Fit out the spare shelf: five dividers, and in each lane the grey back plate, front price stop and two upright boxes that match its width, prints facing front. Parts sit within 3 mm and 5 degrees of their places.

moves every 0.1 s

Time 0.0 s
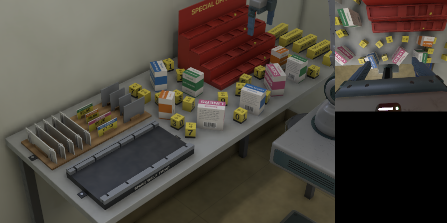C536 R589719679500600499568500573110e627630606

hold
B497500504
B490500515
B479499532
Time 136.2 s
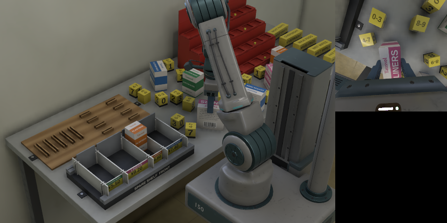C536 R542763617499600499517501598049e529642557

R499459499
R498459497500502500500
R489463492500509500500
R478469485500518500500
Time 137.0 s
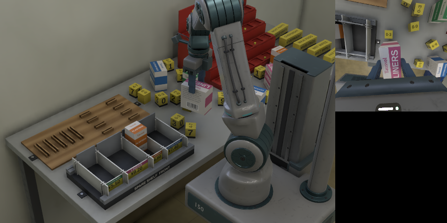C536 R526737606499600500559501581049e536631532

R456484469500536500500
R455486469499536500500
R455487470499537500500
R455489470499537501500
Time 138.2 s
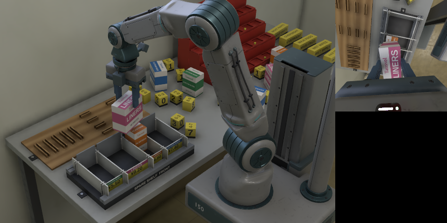C536 R472728568501600500583500445049e527633510

R473514481499522501500e473513482
R486517490499513501500e481509490
R495512497e490505497
hold
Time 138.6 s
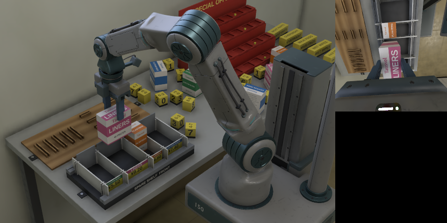C536 R464733563500600500569499428049e518637505

R500500500500500500500
hold
hold
R501501500
R501504500500500499500
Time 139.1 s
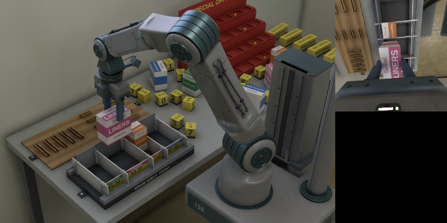C536 R464734563500600500569499428049e518637505

R501513500
R500523500
R500533500
R500537501
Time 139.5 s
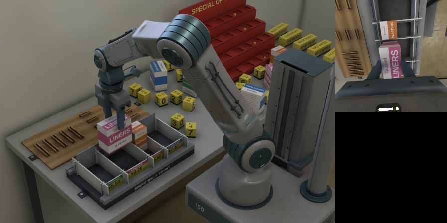C536 R464744563501600499569499428049e513639505

R500539500
R500535500
R500527500
R500518500
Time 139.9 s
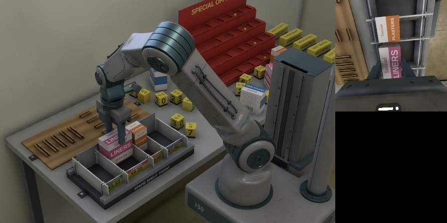C536 R464757563501600500569499427049e505644506

R500511500
R500506500
R500502500
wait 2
R500500500
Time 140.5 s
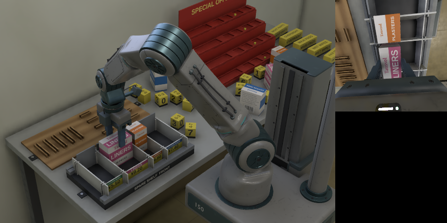C536 R464759563501600500569499428049e503645507

hold
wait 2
R500500500500500500511
hold
hold
